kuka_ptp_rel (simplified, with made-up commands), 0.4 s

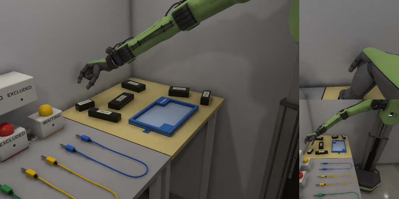R joints -21 63 43 3 137, 312 -780 115, 66 -2 -75, 6 -99 8, 33, tips 15 14 125, 15 80 125, 6 43 75, -10 40 66. Torso joints 815. Base. Camera 807 233 546, -59 -69 -42, -77 64 1

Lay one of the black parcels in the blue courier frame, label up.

PTP_REL {A1 0.13, A2 -0.09, A3 -0.07, A4 0.02, A5 -0.14}
SET_torso({t1 -39.9})
